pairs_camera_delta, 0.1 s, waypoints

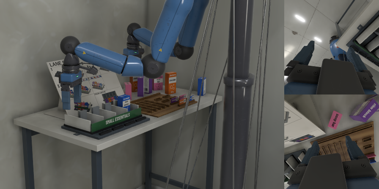R -60 -130 2397, -8 93 35, 74 -18 65, 76. L -272 33 1726, -1 97 25, 26 -24 94, 94. Base. Camera 640, 0 -97 -25

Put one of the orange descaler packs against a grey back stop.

R: position x=+10 y=-22 z=+87 rotation rx=+0.1 ry=-0.3 rz=-0.4 | L: position x=+1 y=+0 z=+0 | base forward=+0 left=+0 turn_left=+0.0
